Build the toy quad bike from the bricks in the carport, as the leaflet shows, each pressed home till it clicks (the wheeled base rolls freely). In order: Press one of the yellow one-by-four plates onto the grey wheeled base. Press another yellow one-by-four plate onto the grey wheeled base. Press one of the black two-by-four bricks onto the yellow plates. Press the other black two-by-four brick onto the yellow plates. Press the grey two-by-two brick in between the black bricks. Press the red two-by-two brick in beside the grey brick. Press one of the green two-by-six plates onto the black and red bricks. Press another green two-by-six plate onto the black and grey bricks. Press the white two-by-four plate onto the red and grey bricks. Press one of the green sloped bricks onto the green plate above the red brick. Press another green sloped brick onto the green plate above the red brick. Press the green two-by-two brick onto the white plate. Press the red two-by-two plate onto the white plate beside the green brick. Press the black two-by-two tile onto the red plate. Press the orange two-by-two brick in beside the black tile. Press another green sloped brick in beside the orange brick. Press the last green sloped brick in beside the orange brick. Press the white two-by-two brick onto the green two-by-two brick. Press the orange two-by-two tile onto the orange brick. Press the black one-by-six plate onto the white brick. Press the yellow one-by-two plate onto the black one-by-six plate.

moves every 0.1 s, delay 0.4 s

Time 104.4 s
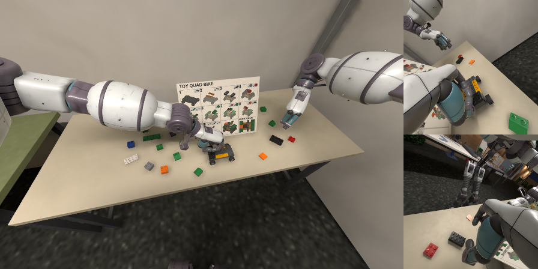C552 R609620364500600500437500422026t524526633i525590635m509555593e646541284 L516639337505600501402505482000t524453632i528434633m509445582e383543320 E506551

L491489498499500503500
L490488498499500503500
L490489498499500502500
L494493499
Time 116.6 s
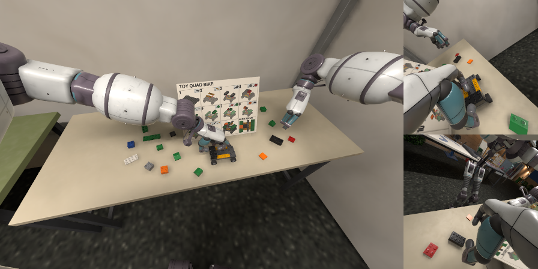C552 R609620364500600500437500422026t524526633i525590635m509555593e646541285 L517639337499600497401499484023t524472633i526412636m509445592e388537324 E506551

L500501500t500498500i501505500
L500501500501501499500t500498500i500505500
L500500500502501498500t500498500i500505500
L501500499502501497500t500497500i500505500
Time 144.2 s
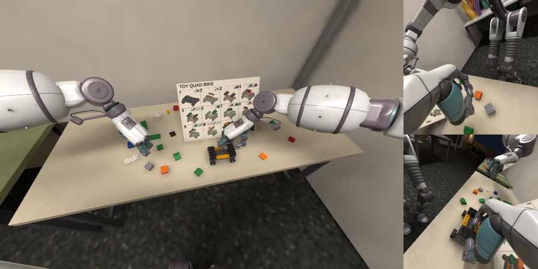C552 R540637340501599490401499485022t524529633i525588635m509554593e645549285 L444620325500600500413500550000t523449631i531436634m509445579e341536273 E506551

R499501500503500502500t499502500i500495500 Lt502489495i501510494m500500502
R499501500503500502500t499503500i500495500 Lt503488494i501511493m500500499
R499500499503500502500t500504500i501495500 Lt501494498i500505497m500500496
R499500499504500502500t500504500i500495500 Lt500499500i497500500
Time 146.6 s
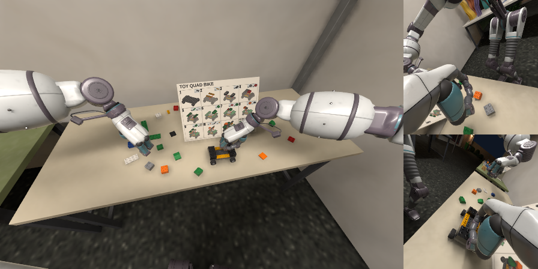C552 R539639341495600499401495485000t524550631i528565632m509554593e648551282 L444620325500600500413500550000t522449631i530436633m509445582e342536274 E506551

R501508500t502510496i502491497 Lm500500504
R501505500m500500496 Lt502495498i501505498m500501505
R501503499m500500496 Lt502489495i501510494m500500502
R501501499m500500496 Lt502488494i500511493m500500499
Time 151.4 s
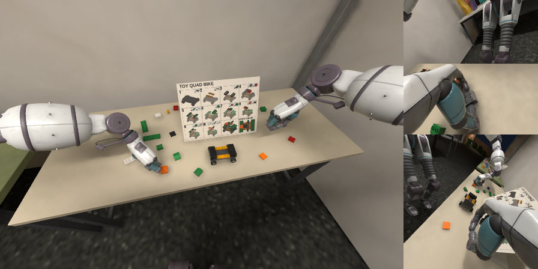C552 R591619356500600500401500484000t523548632i529567635m509555580e659542265 L443653322500600500414500551026t524474633i525410634m509446593e345546280 E506551

Rt500499500i495501501m500500497 L499501501
Rt499497501i495504502m500501497 L499498501e500497500
Rm500501501 L499495501501501500500i499499502e500495500
Rt500499500m500500503 L500493501
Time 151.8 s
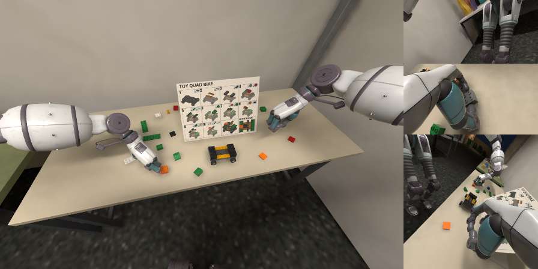C552 R591620356500600500401500484000t524551631i534563633m509555581e659543265 L443654322500600499414501551025t524474633i525411634m509446593e345546280 E506551

Rt501503498i501497498m500499505 L500494500
Rt502509496i502491495 Li500501499
Rt502512494i502489493m499500500
Rt501507497i500493496m500500496
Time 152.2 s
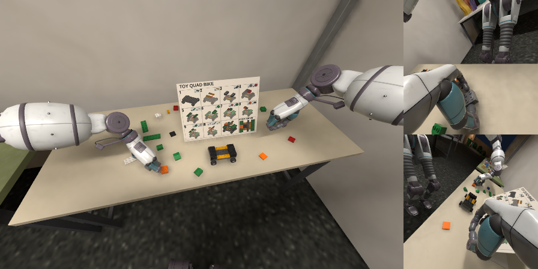C552 R591620356500600500401500484000t523549632i529567635m509556579e660542265 L443652322500600500415500552025t524473633i524409636m509446593e345545280 E506551

Rt501502499i497499500 Lt500499500i500502500
Rt500497501i495504502m500500497 Lt500495500i501505500
Rt500497501i497503501m500501499 Li501505500
Ri499502501m500500502 Lt500496500i501505500
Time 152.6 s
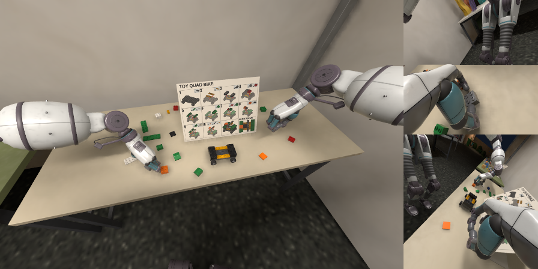C552 R591620356500600500401500484000t524552630i535563632m508555582e659543265 L443651322500600500415500552025t524473633i525410635m509446593e345544280 E506551

Rt501500500i500499500m500500505 Lt500498500i500505500
Rt501506498i501494497m500499505 Lt500498500i500505500
Rt502511495i502489494m500500502 Lt500498500i501505500
Rm500501497 Lt500499499i500503499
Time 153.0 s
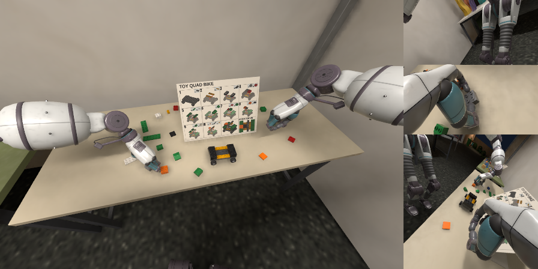C552 R591620356500600500401500484000t523549631i529567635m509555579e659543265 L443651322500600500415500552019t524469633i526415635m509446593e345544280 E506551

Rt501505498i498496498m500500496 Lt500493497i501507496m500500496
Rt500499500i495502501m500500497 L500500500t501488495i502512494
Rt500497501i495505502m500501497 Lm500500496
Rm500501500 Lt501487495i502514494m500500496
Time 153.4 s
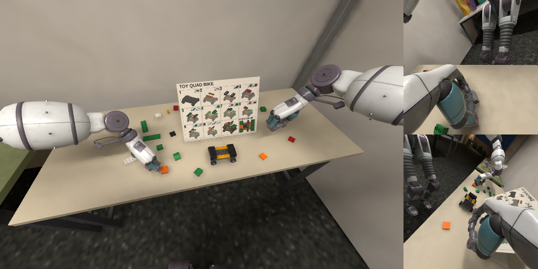C552 R591620356500600500401500484000t524551631i534563633m509555583e659543265 L443651322500600500415500552015t524468634i526419636m509446593e345544280 E506551

Ri499501500m500499503 Lm500500496
Rt501503499i500496498m500499505 Lm500500496
Rt502509496i502491495 Lt501487495m500500496
Rt502512494i501489493m500501500
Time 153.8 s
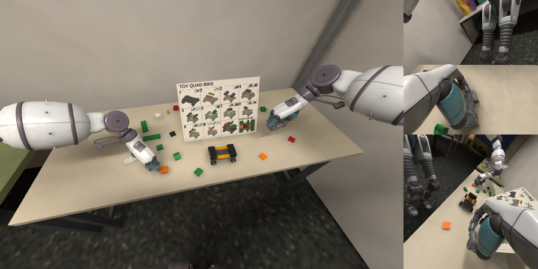C552 R591620356500600500401500484000t523549632i529567635m509556579e659543265 L443651322500600500415500552013t524466633i526420635m509446588e345544279 E506551

Rt501508496i500493496m500500496 Lm500500496
Rt501502499i500498499
Rt501497501i500502501m500500497
Ri499502501 L500497500m500499498
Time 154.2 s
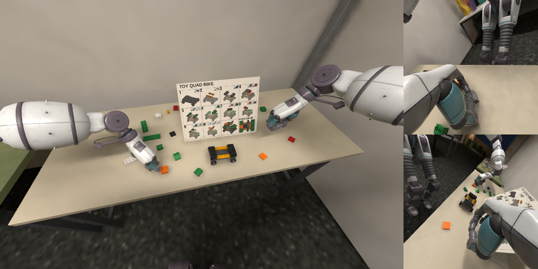C552 R591620356500600500401500484000t524551631i531565634m509555583e659543265 L443651322500600500415500552013t524466633i526420635m509445583e345544279 E506551

Ri499502501m500500502 L500493500
Ri500499500m500499504 L500490500
Rt501506497i501494497m500499505 L500490499
Rt502511494i502489493m500500502 L500490500
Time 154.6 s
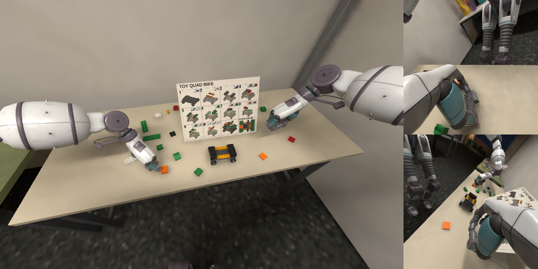C552 R591620356500600500401500484000t523549631i530566634m509555579e659543265 L443651322500600500415500552013t524466633i526420635m509445580e345544279 E506551

Ri502491494m500501498 L500489500
Rt501505498i499496498m500500496 L500480500
Rt500499500i495502501m500500496 L501471500
Rt499497501i495505502m500500497 L509465502499494500500e497488495
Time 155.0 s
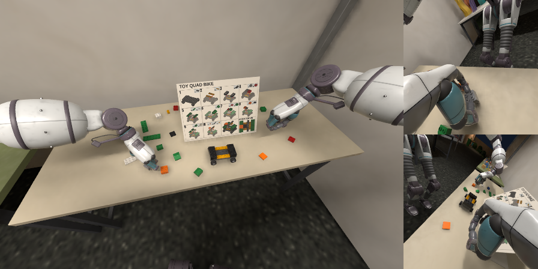C552 R591620356500600500401500484000t524550631i530565634m509554583e659543265 L443647322500600500415500552013t524466633i526420635m509444578e344543278 E506551

Rt500497501i498503501m500501500 L519466504498485500500
Rm500500503 L532475506497477500500
Rt501503499i500496498m500500505 L540488507497471500500
Rt502509496i501491495 L543497507497469500500
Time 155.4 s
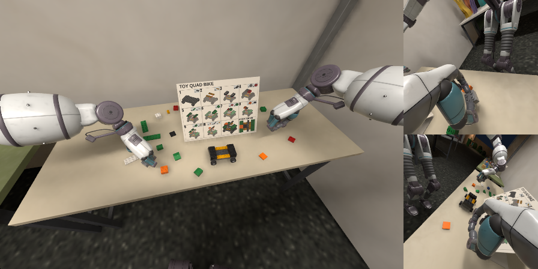C552 R591620356500600500401500484000t523550631i530565634m509555579e660543265 L443638322500600501414500552013t524466633i526420635m509444578e343542276 E506551

Rt502512494i502489494m501500500 L541500507498469500500e509494516
Rt501509496i501492496m500500496 L538500507498472500500e511493519
Rt500504499i497497499 L536499506499474499500e512494519
Rt500499501i495503502m500500497 L534500505499476499500e512498519
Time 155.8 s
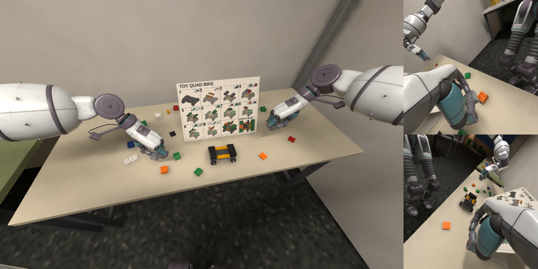C552 R591619356500600500401500484000t524549631i529566634m509555582e659542265 L456629325499600496402500520013t524466633i526420635m509444578e343538277 E506551

Rt500497501i497504502m500501498 L533500505499476500500e513509519
Rm500500502 L533501505498476501500e513522519
Rm500500504 L534500506499475501500e517528521
Rt501505498i500495497m500499505 L536501507499473501500e523525527
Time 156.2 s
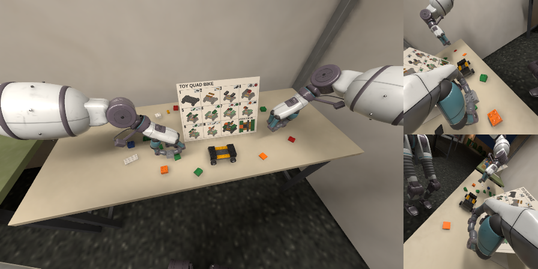C552 R591620356500600500401500484000t523551631i531564634m509555579e659543265 L472629327500600493402498481013t524466633i526420635m509444578e348536285 E506551

Rt502510495i501490494m500500502 L539501508499471502500
Rt502512494i501489493m500500499 L543500508498470502500
Rt502507496i501493496m500500496 L545500508498468503500
Rt501502499i498498499 L546501508498467503500e558519548
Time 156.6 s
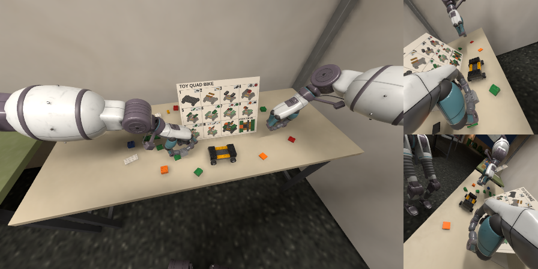C552 R591620356500600500401500484000t523548632i529567635m509555581e660542265 L485629329500599489414495449013t524466633i526420635m509444578e354542293 E506551

Rt500498501i496503502m500500497 L547501508498467504500e565518548
Rt500497501m500501499 L547501508498467505500e573515546
Ri499502501m500500502 L547501508497467506500e578514542
Ri500500499m500500504 L545503508497468506500e578514535
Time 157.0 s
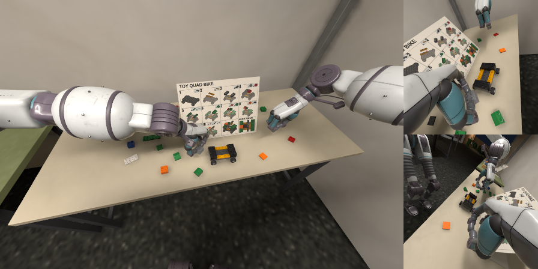C552 R591620356500600500401500484000t523551631i533564633m509555580e659542265 L502629332502599486444489418013t524466633i526420635m509444578e369550309 E506551

Rt501505497i501495497m500499505 L542506507497470506500e574515527
Rt502511495i502490494m500500502 L531511505498478505500
Rt502511494i502490494m500500498 L517517502500488503500
Rt501505498i500495498m500500496 L505515500
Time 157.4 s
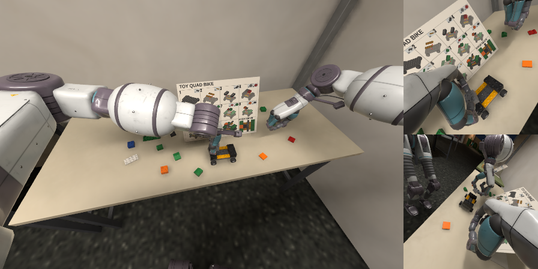C552 R591620356500600500401500484000t523548632i529567635m509555580e659542265 L521630335503598482488482402013t524466633i526420635m509444578e397556327 E506551

Rt500500499i496501501 L500508499
Rt500497501i495505502m500500497
Rt500497501m500501500
Rm500500503
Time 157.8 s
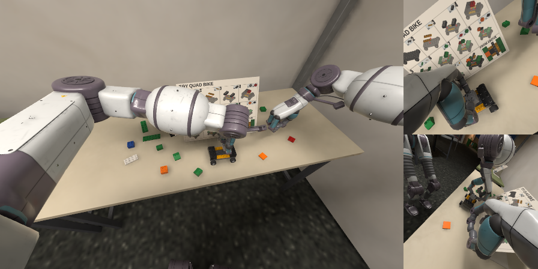C552 R591620356500600500401500484000t524552630i535562632m509555581e659543265 L531635337503598481515480403013t524466633i526420635m509444578e418562334 E506551

Rt501503499i500497499m500500505 L500502501500501501500
Rt502509496i501491496 L500505502500502501500
Rt502513494i500488493m500501500 L500508502500502501500
Rt501508497i500492496m500500496 L500509501
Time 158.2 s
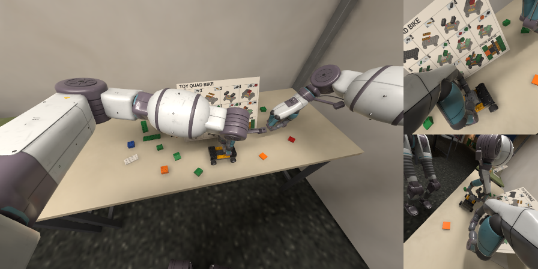C552 R591620356500600500401500484000t523548631i530567635m509555579e659543265 L531636337502598481514481403013t524466633i526420635m509444578e419564334 E506551

Rt501503499i498498499 L500510500
Rt500498500i496503501m500500497 L500510500e500502500
Rt500497501i498503501 L500507500
Rm500500502
